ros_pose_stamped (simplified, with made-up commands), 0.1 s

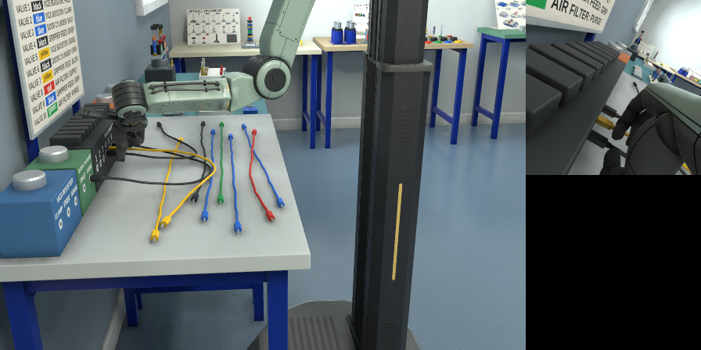R 594 27 899, 20 -24 -95, 2 -97 24, 6, tips 22 38 129, 24 74 130, 8 53 88, -13 49 80. Base. Camera 276 1443 1357, -3 -94 -35, -100 4 -1
pose: {position: {x: 0.5935, y: 0.0270, z: 0.8986}, orientation: {x: 0.988, y: 0.021, z: 0.098, w: 0.121}}
gripper: {position: 0.0063}
thumb: {thumb_x: 0.0220, thumb_y: 0.0384, thumb_z: 0.1288}
index: {index_x: 0.0239, index_y: 0.0744, index_z: 0.1304}
middle: {middle_x: 0.0080, middle_y: 0.0530, middle_z: 0.0882}
ring: {ring_x: -0.0132, ring_y: 0.0485, ring_z: 0.0798}
base: {forward: 0.0000, left: 0.0000, turn_left: 0.000}

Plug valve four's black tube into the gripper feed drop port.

pose: {position: {x: 0.5881, y: 0.0275, z: 0.9105}, orientation: {x: 0.988, y: 0.021, z: 0.098, w: 0.121}}
gripper: {position: 0.0065}
thumb: {thumb_x: 0.0220, thumb_y: 0.0382, thumb_z: 0.1288}
index: {index_x: 0.0240, index_y: 0.0742, index_z: 0.1303}
middle: {middle_x: 0.0080, middle_y: 0.0531, middle_z: 0.0891}
ring: {ring_x: -0.0132, ring_y: 0.0488, ring_z: 0.0794}
base: {forward: 0.0001, left: 0.0000, turn_left: 0.000}
